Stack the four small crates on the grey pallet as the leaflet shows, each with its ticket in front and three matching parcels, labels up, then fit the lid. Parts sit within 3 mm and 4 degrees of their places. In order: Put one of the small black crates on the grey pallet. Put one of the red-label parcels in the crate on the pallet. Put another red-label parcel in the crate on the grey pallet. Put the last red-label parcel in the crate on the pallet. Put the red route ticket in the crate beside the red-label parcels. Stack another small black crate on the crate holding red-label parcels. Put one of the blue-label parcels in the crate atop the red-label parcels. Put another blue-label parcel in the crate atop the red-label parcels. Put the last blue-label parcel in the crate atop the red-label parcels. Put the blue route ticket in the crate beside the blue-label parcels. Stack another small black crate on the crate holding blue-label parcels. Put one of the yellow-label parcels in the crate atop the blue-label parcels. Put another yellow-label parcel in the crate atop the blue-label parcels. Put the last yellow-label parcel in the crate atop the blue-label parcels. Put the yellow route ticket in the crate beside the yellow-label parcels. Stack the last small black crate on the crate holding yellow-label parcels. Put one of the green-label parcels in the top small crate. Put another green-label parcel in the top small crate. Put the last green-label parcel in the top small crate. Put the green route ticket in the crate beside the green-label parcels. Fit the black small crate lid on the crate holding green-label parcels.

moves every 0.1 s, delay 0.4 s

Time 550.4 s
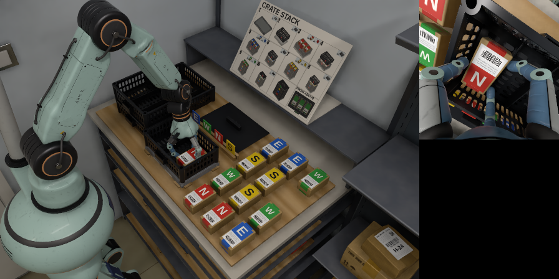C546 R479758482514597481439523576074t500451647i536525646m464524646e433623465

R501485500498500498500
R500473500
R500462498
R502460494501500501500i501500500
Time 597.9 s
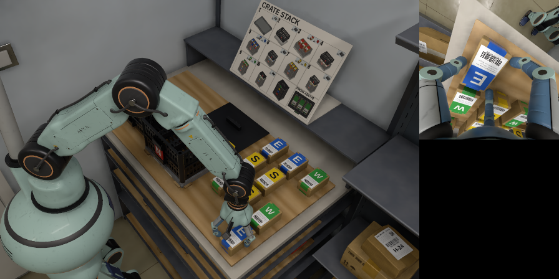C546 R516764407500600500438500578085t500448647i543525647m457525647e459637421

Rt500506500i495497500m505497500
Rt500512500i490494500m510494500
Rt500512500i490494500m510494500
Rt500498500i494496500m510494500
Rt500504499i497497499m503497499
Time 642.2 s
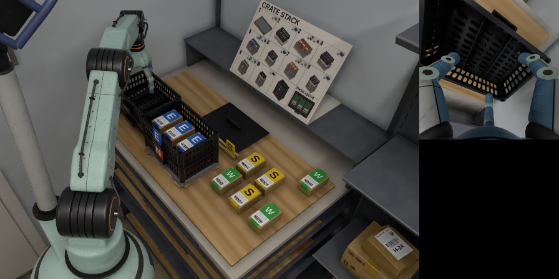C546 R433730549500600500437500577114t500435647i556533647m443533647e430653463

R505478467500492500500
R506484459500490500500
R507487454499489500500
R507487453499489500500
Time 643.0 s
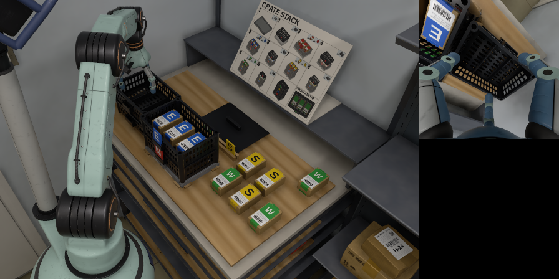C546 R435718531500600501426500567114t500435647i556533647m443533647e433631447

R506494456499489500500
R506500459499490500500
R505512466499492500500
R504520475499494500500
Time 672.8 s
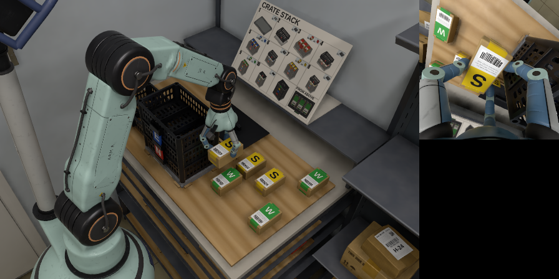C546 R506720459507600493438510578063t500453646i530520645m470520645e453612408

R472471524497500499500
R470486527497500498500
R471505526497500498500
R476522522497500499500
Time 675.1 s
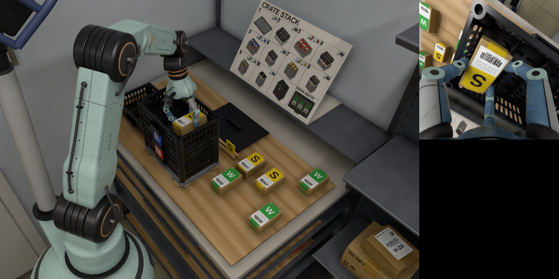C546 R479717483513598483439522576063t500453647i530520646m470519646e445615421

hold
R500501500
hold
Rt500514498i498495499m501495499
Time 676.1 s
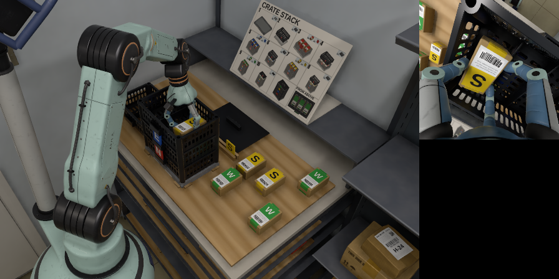C546 R479722483513598483439522576063t500452647i530520646m470519645e445616423

hold
R500500500499500500500t500503500i506502501m494502501
R501497499495500496500t500504500m494502501
R501495498491500492500i506501501m494502501
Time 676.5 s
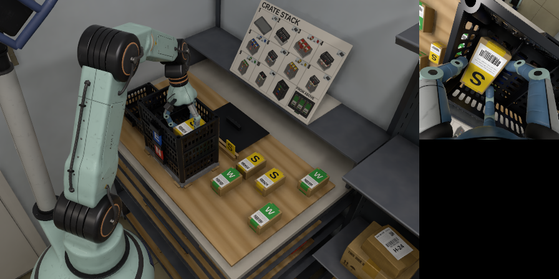C546 R479722483513598483439522576071t500449647i534522646m467521645e446616423

R501494498490500491500
R502494498490500492500t500501500
R501490499494500496500
R500484499
R500471500
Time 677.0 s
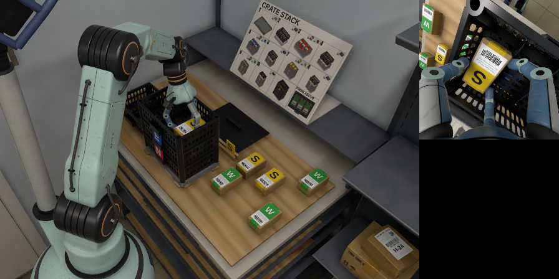C546 R479721482519595476440530574076t500452647i539524647m461523646e445617425

R501461499
R508458497501500501500
R517463495502500502500
R528476492503500503500
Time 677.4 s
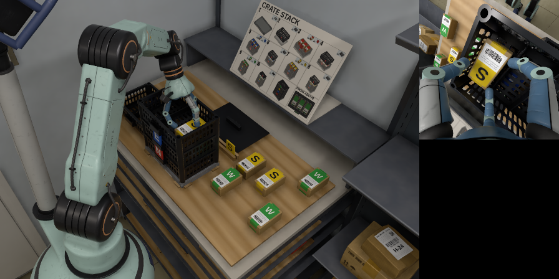C546 R480716481525591468443541571077t500453647i540523647m460524647e444618427

R537490489505500504500
R540508488505500504500
R541521488506500504500
R541530488506500504500
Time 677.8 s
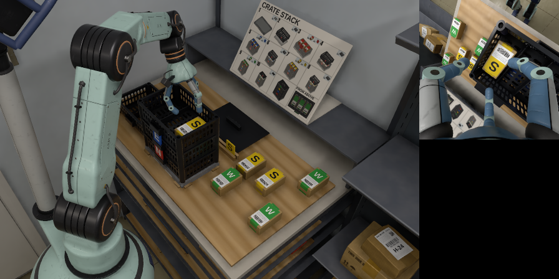C546 R483700480524592469442539572077t500453647i540523647m460524647e443614421

R540533488506500504500
R539536488506500503500
R538538489505500503500
R537540490505500503500
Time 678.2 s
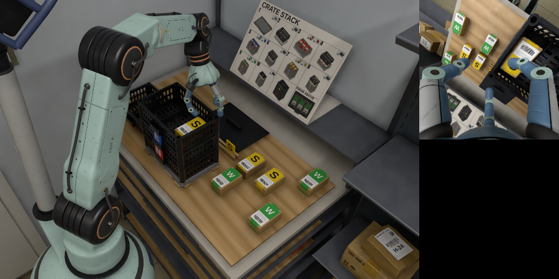C546 R500702475518596477440529574077t500453647i540523647m460524647e449614417

R535541490506500503500
R534541490506500503500
R534542490505500503500
R533542490505500503500
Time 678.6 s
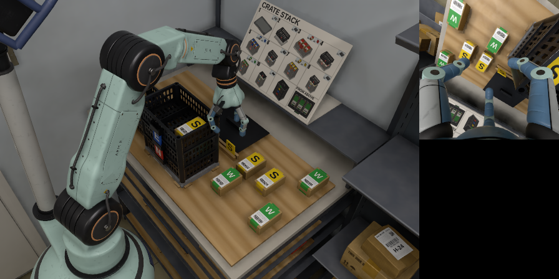C546 R516717470512598484439519576077t500453647i540523647m460524647e459618419

R533541491505500503500
R531539491505500503500
R527536492504500502500
R517528495503500501500
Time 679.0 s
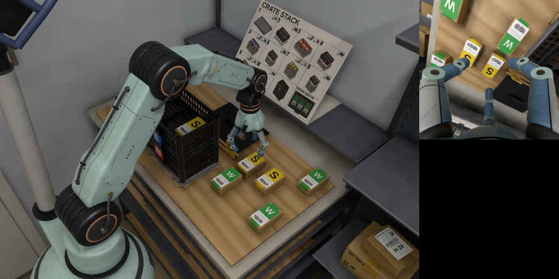C546 R532735466506599492438510578077t500453647i540523647m460524647e472627422

R508519498
R502509499
R500503500
hold
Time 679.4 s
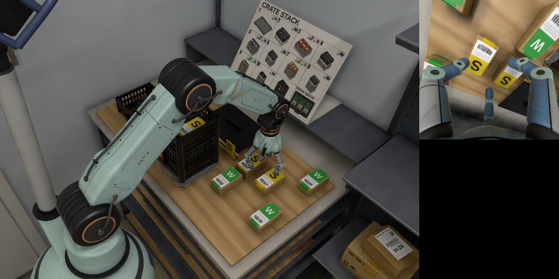C546 R545752462501600498438502578077t500453647i540523647m460524647e485639423

hold
hold
R500504500500500501500t500495500i505503500m495502500
R500509499
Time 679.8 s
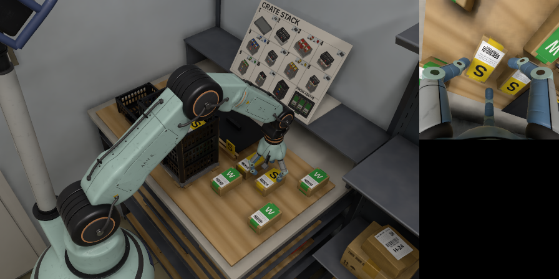C546 R547757462501600500438501578077t500453647i540523647m460524647e488642423

R501515499m496502500
R500517499
R500514500
R500509500
R500504500
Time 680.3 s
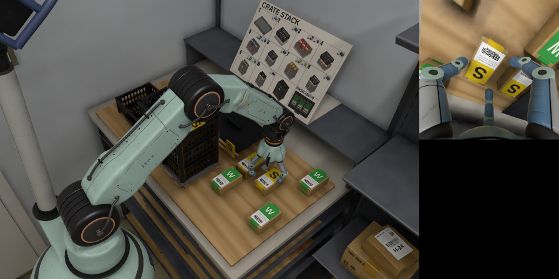C546 R547760461500600500438500578085t500448647i544525647m456525647e489643424

hold
hold
Rt500511500i490494500m510494500
hold
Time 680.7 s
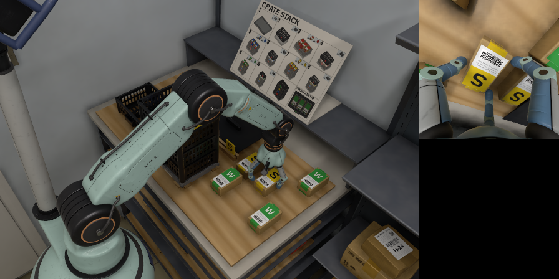C546 R547765461500600500438500578087t500448647i545526647m455525647e491646425

Rt500512500i490494500m510494500
Rt500502499i499499499m501499499
Rt500507498i494495498m505495498
Rt500512497i489491497m511491497
R500496500t500514497i487490497m513490497
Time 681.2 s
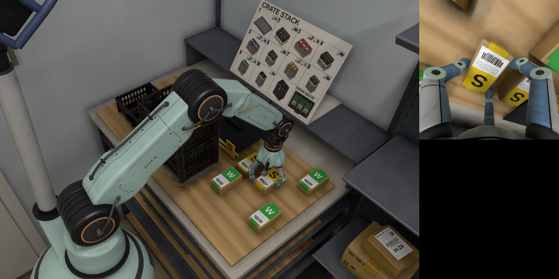C546 R547765461500600500438500578074t500454647i538523647m462522647e491646425

R500489500t500516497i488489497m513489497
R496478503t500517497i492489497m509489497
R489466506501500501500t500516497i495489498m505489498
R481458510i496489498m503489498
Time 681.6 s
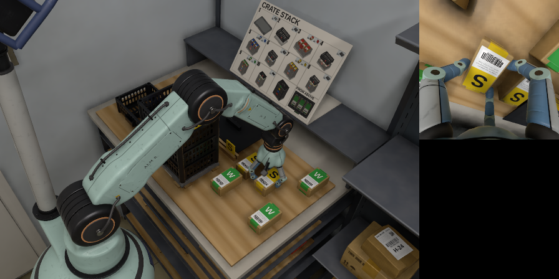C546 R547765461500600500438500578068t500454647i534522646m466521646e491647425

R476455512501500502500i497488498m502488498
R473454513501500502500
R472454514502500502500
R471454515502500502500i498488498m501488498
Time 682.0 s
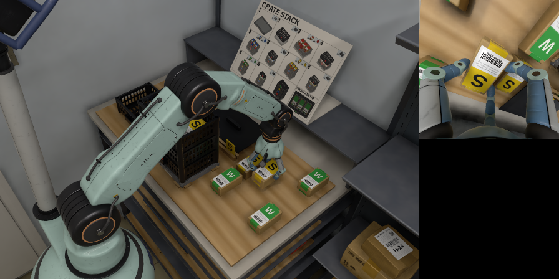C546 R544754463499600501438499578062t500454647i530521646m471521645e487641423

R471454515502500502500
R472455514502500502500i499488498m500488498
R472454514501500502500
R472456515501500502500i500488498
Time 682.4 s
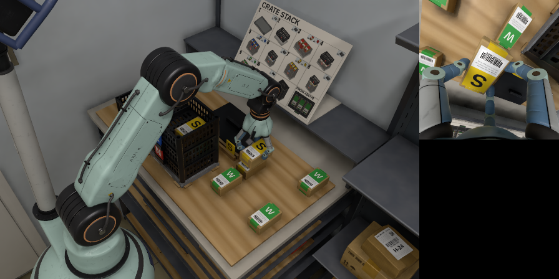C546 R532734469498600503438496578063t500454647i530520646m470520645e476629421

R472457515502500502500
R470465515502500503500
R464473518502499503500
R459482522502499503500
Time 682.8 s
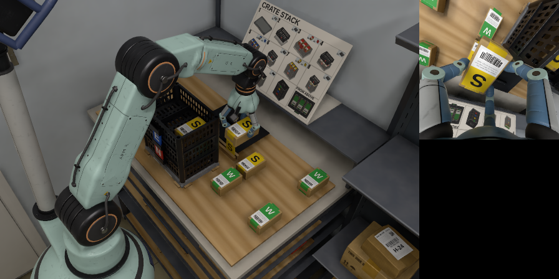C546 R520714476496600505438493578063t500453647i530520645m470519645e465620417

R455485524503500503500
R454486524503500503500
R453486524503500503500
R453486524503500503500
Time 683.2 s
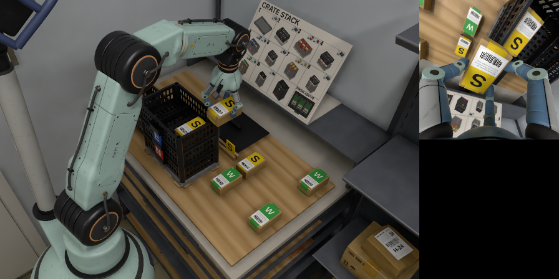C546 R505701483493599508438489577063t500453647i531519645m470519645e457615414

R453488525504500503500
R455492524504500503500
R457497522503500503500
R463508519502500502500
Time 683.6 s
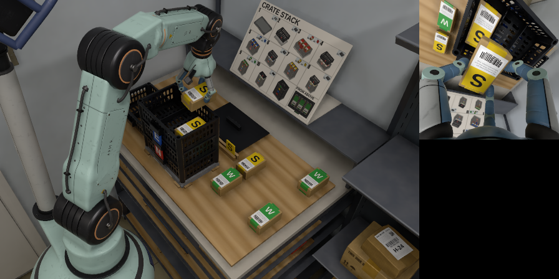C546 R485694494489599513438484577063t500453647i531519645m470519645e449612413

R471522515502500502500
R482534510
R493542505
R499539501
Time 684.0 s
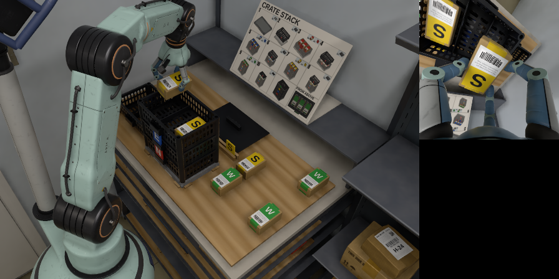C546 R466692504486598517439478576063t500453647i531519645m470519645e444611414

R500528500
R500515500
R500506499
hold
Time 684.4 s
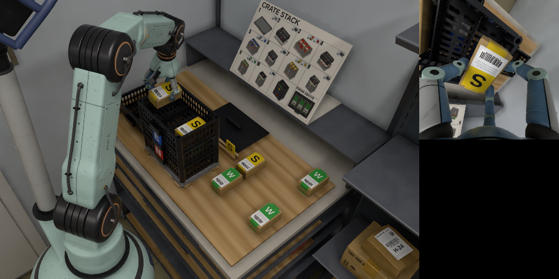C546 R459707508485597518439476576063t500453647i531519645m470519645e443613419

hold
hold
hold
R500504501
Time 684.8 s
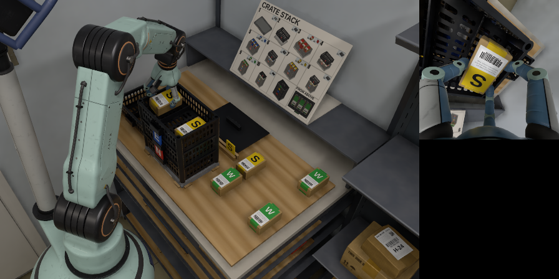C546 R459713508485597518439476576063t500453647i531519645m470519645e444615421

R500509502
R500514502
R500516501
R500512500
R500507499
R500503500
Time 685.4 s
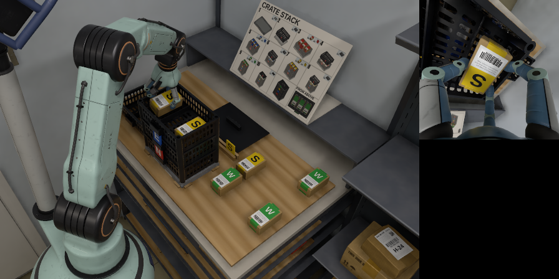C546 R459715508485597518439476576063t500453647i531519645m470519645e444615422

R500501500
hold
hold
Rt500509499i499496500m501496500
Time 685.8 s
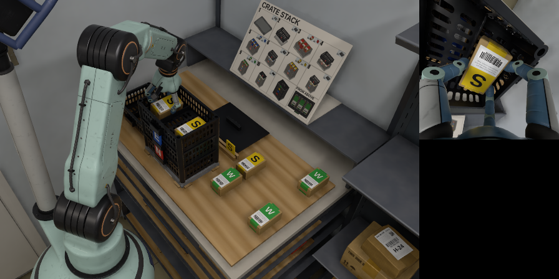C546 R459720508485597518439476576063t500453647i531519645m470519645e445616424

Rt500499500i499500500m501500500
Rt500498500i502501500m498501500
Rt500496500i504501500m496501500
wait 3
Rt500503500i505503501m494503501
R500498500503500502500t500505500i506502501
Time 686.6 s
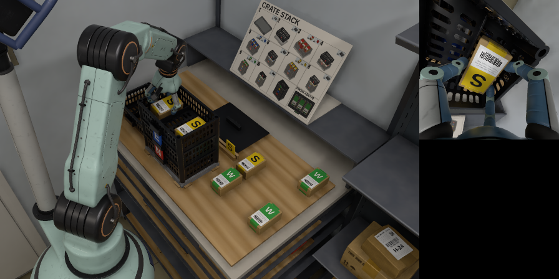C546 R459720508485597518439476576067t500450647i532521646m469521645e445616424

R500495500508500506500m494502501
R500492499511500509500
R500491499511500509500t500501500
R500490500509500506500
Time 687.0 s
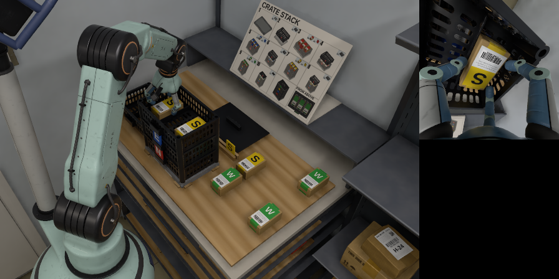C546 R459720508485597518439476576072t500449647i535522646m466521645e445616424

R500487500
R500477500501500501500
R500465500
R504458498499500500500
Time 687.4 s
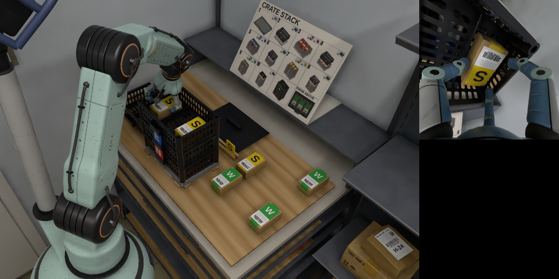C546 R459717508475592531443460572076t500453647i540523647m460523646e446614420

R512460495498500499500m499500500
R523469492497500497500
R532484488495500496500i501500500
R539497486494500496500
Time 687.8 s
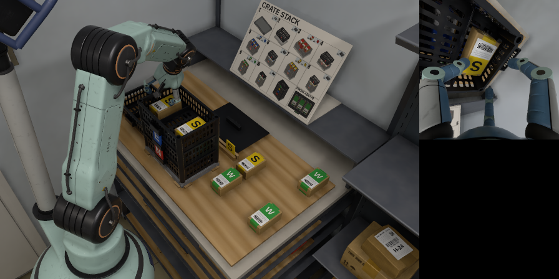C546 R459707509473590535444456570076t500453647i540523647m460523646e445612415

R545508484494500495500
R548513483493500494500
R549514482493500494500
R549514482493500494500
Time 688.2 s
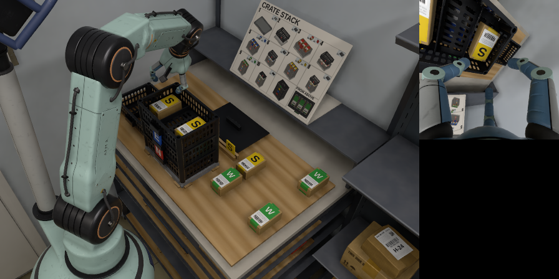C546 R468694505476592531443461572077t500453647i540523647m460523646e445611411

R550515482493500494500
R549515483493500494500
R549515483492500494500
R546516483493500494500
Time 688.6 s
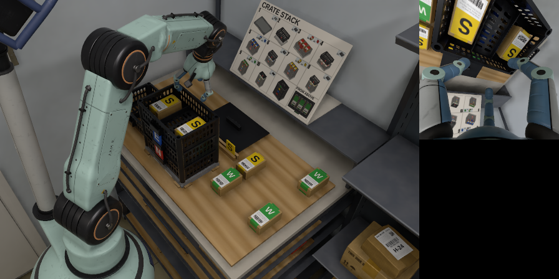C546 R488699497483596522440472575077t500453647i540523647m460523646e452613414

R542519485494500494500
R535526487495500495500
R525535491496500496500
R517543495497500497500
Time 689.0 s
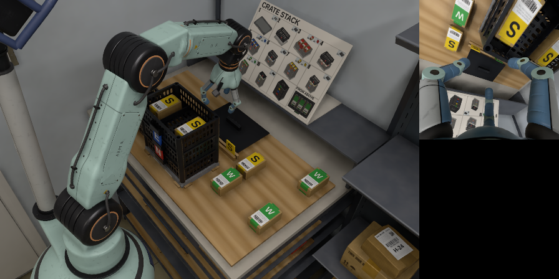C546 R509705489490599512438485577077t500453647i540523647m460523646e460619419

R512550497
R510553497499500498500
R509553497
R508552497499500499500
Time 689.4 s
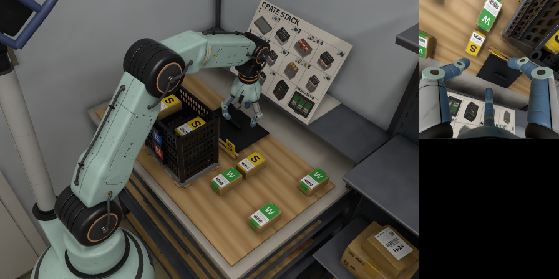C546 R525716483496600504437495578077t500453647i540523647m460523646e469625422

R508550497499500499500
R507541497499500498500
R504528498
R502515499
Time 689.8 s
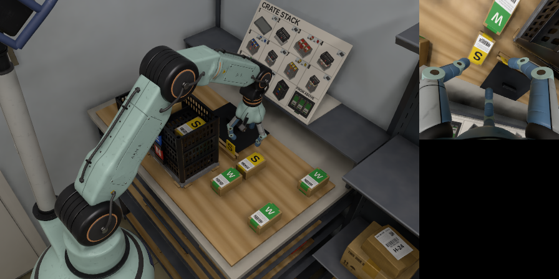C546 R530738482498600502437497578077t500453647i540523647m460523646e475633428

hold
hold
hold
hold
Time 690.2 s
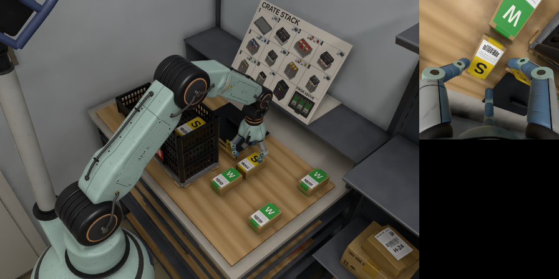C546 R532756480500600500437500578077t500453647i540523647m460523646e481642432

hold
R499504500t500495500i505503500m495503500
R498510500500501500500
R499515500
R499518500
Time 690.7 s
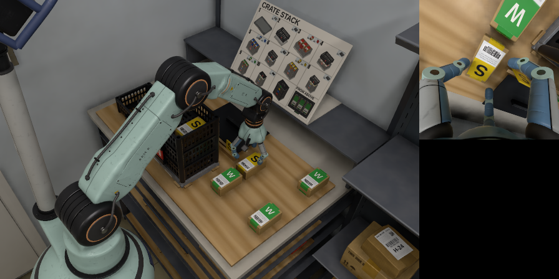C546 R533757480500600500437500578077t500453647i540523647m460523646e481642432

R500514500
R500509500
hold
hold
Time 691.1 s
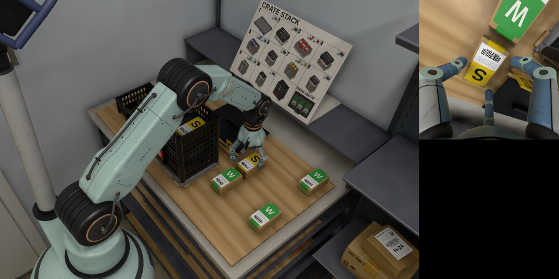C546 R532762480500600500438500578087t500448647i545525647m455526646e482644433

R500500500
hold
Rt500506500i495497500m505497500
Rt500512500i489494500m511494500
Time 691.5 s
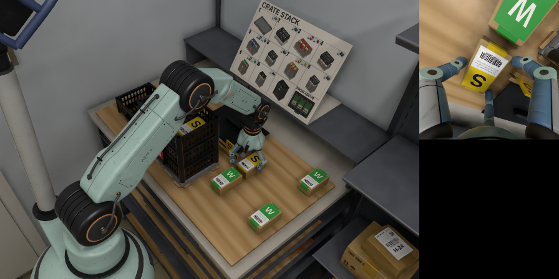C546 R532765480500600500438500578087t500448647i545526647m455526646e483646434

Rt500512500
Rt500498500i489494500m510494500
Rt500503499i498497499m502497499
Rt500509498i495494498m505494498
Rt500518497i492493497m508493497
Ri491491498m509491498
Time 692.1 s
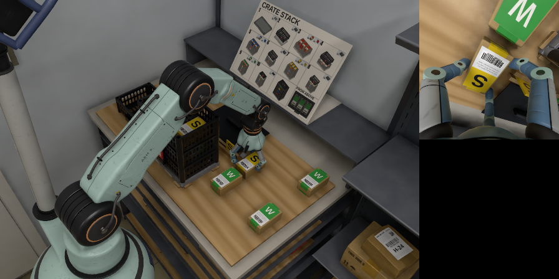C546 R532765480500600500438500578073t500455647i538523647m462523647e483646434

R500498500t500518496i490490497m510490497
R500492500t500516497i492488497m508489498
R499484500m506488498
R498470501i496488498m505487498
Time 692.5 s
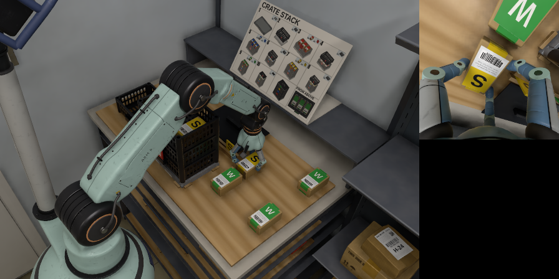C546 R532765480500600500438500578068t500454647i534521646m466522646e483646434

R496457501
R495448501
R494447500i497488498m504487498
R493446501
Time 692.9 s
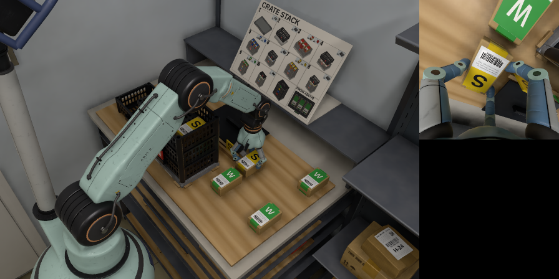C546 R532762480500600500438500578064t500455647i531521645m468522646e482644433

R492446502
R491446502i498488499m503487498
R489449503
R484452504
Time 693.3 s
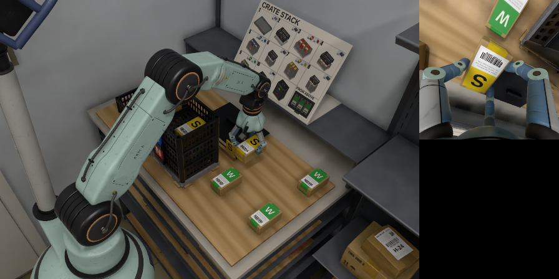C546 R530741481500600501438500578064t500454647i531520645m468521646e476634428

R478455505
R471463507
R464472508
R457481510
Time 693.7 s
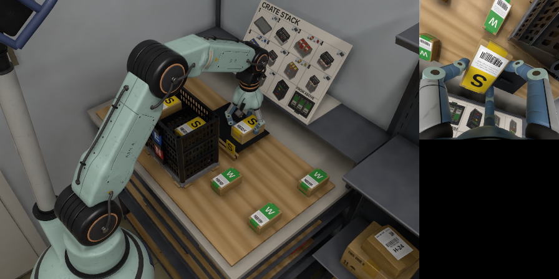C546 R526718482500600501438500578064t500453647i531520646m468520646e468625423

R451484512
R449486512
R449486512
R449487512500499501500
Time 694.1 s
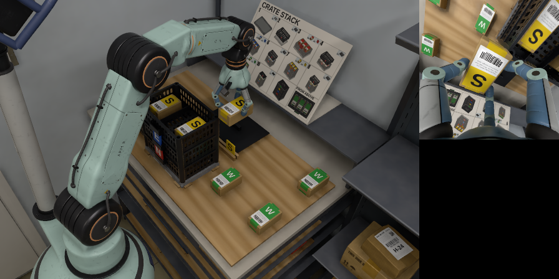C546 R514702484500600501438500578064t500453647i531519646m468520646e460619419

R450491512
R455501511
R462514509
R474526506
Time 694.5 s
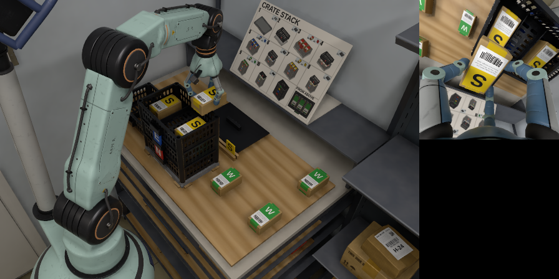C546 R492695490501600500438500578064t500453647i531519646m468520646e449613416

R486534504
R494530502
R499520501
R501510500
